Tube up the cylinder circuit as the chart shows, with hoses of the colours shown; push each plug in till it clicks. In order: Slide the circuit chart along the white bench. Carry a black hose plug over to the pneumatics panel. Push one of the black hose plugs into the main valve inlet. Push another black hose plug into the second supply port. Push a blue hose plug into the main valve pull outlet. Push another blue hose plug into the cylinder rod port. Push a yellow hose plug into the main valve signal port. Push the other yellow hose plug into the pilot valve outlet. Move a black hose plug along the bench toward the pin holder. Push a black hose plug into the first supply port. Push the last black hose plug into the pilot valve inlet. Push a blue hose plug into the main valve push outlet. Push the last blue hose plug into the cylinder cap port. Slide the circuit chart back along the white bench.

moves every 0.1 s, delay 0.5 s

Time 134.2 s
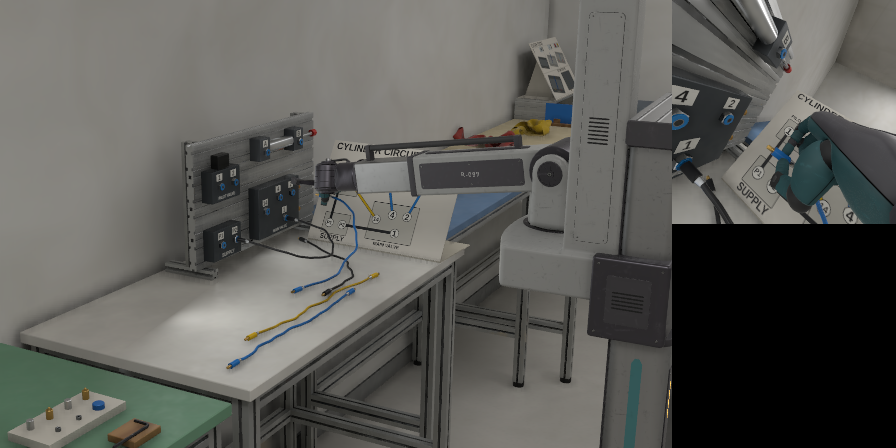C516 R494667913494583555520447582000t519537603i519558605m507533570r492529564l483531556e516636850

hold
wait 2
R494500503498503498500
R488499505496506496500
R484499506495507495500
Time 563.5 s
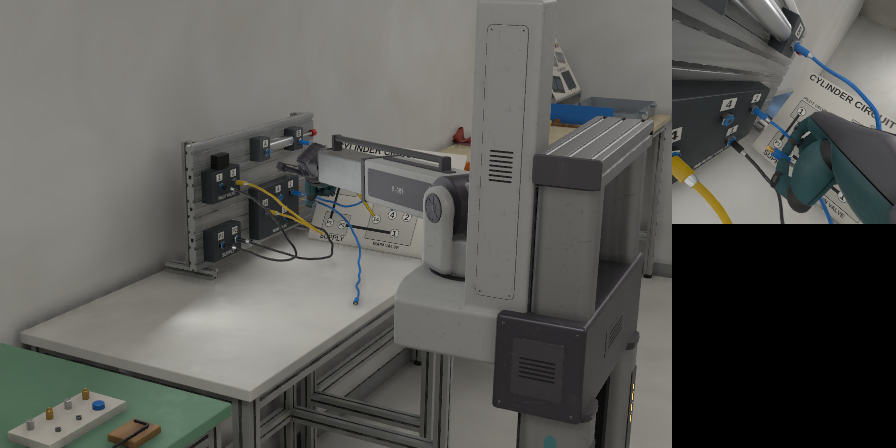C516 R485668899488594531530474592000t519538603i520558604m507533570r492529564l483531556e497626835

hold
Rt501506496i501491495
hold
R495500502499501498500
R488499504498504496500
R482499506498505495500
R480500507498505494500
R481500507498505495500
R483499506498504496500t500508495i500490493r500500499
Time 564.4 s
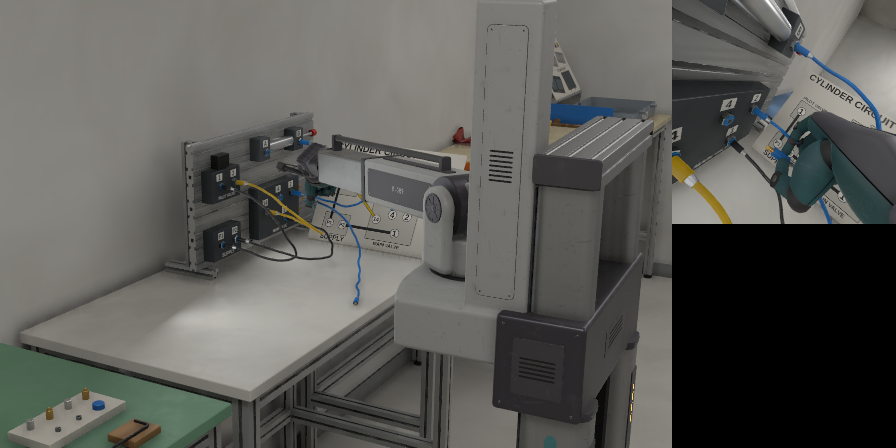C516 R485668899488595531530474592000t519537603i521558604m507533570r492529564l483531556e497626835

R486499505499503497500t500510494i501488492
R489500505t500511493i502487491
R491500503500500499500i503488492
Rt500506496i501492495
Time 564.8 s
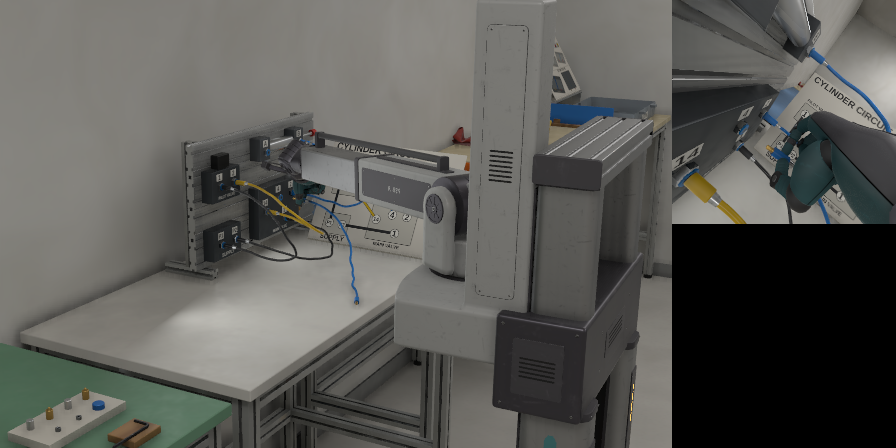C516 R478668901498596528535474590000t519537603i521558604m507533570r492529564l483531556e487625839

Ri501492495
hold
hold
hold
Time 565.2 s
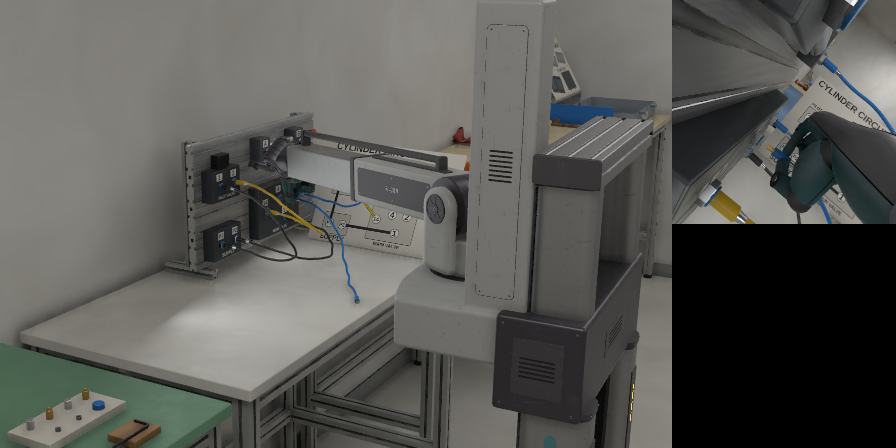C516 R473668904502596527537474589000t519537603i519557604m507533570r492529564l483531556e478625843

hold
hold
hold
hold
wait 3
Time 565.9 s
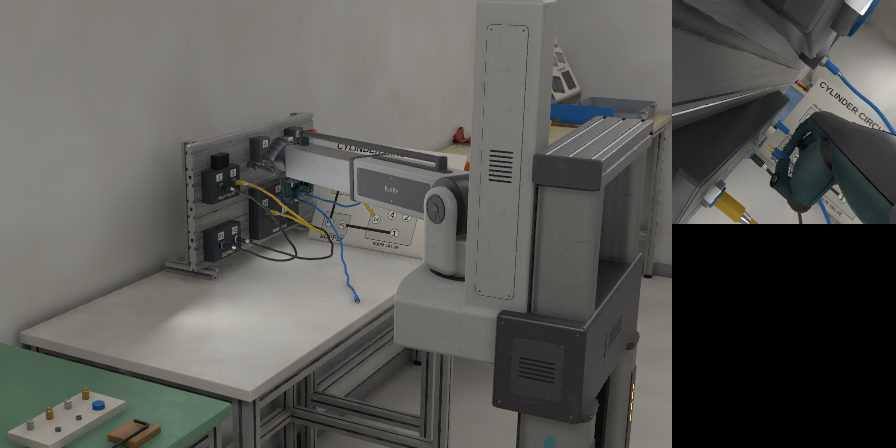C516 R472668904502596527537474589000t519537604i519557604m507533570r492529564l483531556e477625843

R499499500
hold
hold
hold
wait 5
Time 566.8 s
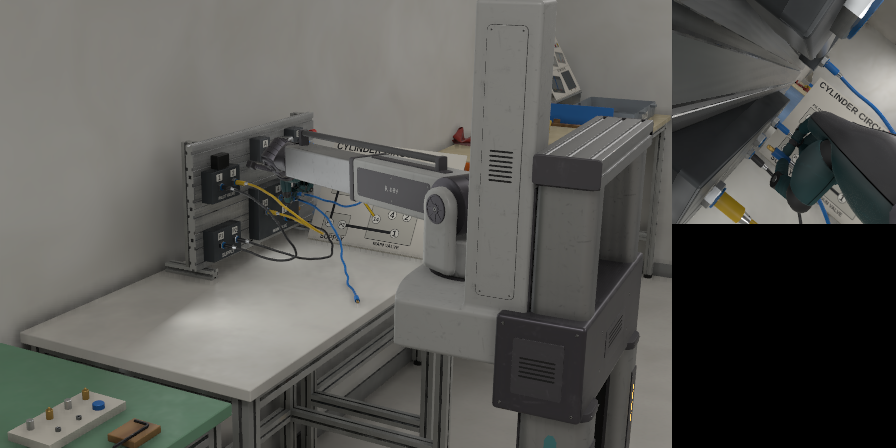C516 R472667904502596527537474589000t519537604i519557604m507533570r492529564l483531556e477625843

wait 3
R500500500500498500500
R500500501500495500500
R500500501500495500500
R500500501500497500500
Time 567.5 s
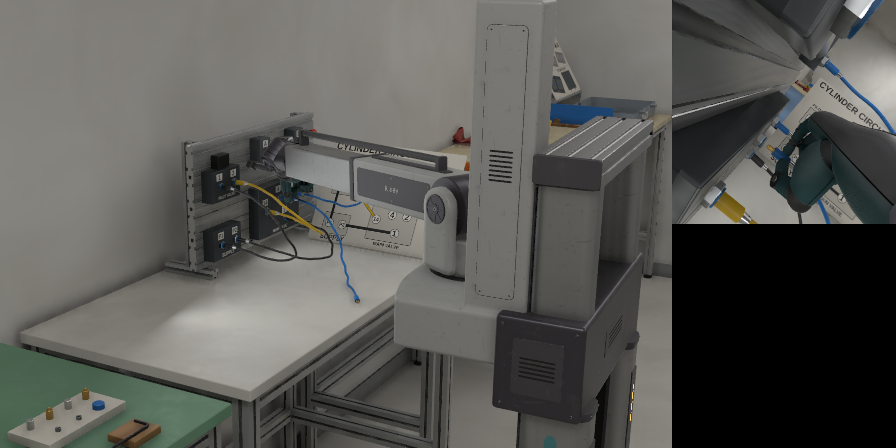C516 R472667904502596527537474589000t519537604i519557604m507533570r492529564l483531556e477625843

R499500500500498500500
R499500500
hold
R500500500
hold
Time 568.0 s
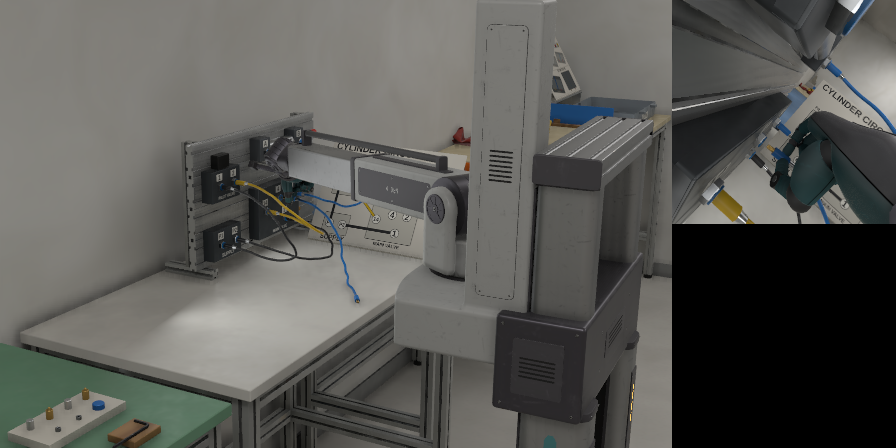C516 R472667904501596527532474591000t519537604i519557604m507533570r492529564l483531556e479625843

hold
hold
hold
hold
hold
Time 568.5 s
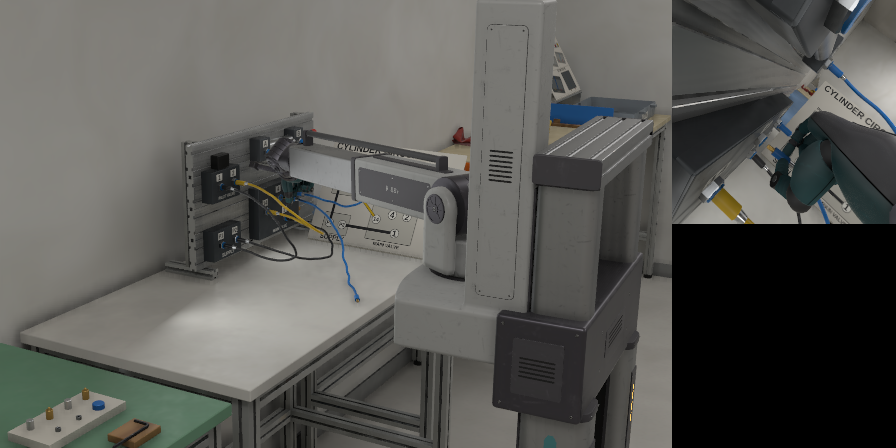C516 R472668904501596527531474592000t519537604i519557604m507533570r492529564l483531556e479625843

hold
hold
hold
Rt499507495
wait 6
